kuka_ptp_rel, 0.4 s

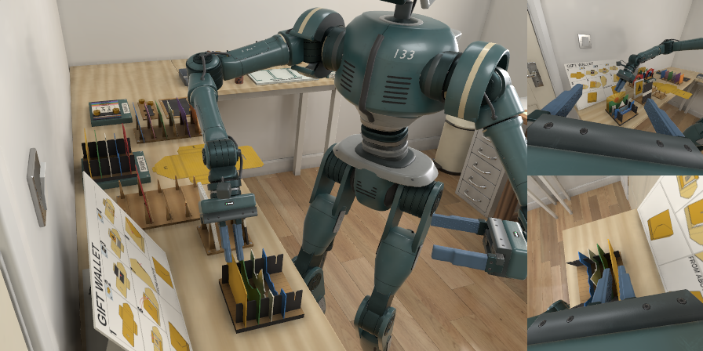R joints 80 28 -97 82 -96 41 -3, 576 -27 137, 32 49 -81, 84 -54 0, 13. L joints 15 41 16 90 -60 85 -75, 469 318 315, 35 -93 -7, -92 -33 -19, 110. Torso joints 456. Base. Camera 1110 450 773, -67 -52 -53, -63 77 5

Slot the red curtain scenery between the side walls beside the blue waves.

R: PTP_REL {A1 0.91, A2 13.02, A3 3.45, A4 7.01, A5 8.14, A6 4.10, A7 -10.25}
R: GRIP(19.1)
L: PTP_REL {A1 0.02, A2 0.00, A3 0.02, A4 -0.12, A5 0.03, A6 0.07, A7 -0.07}
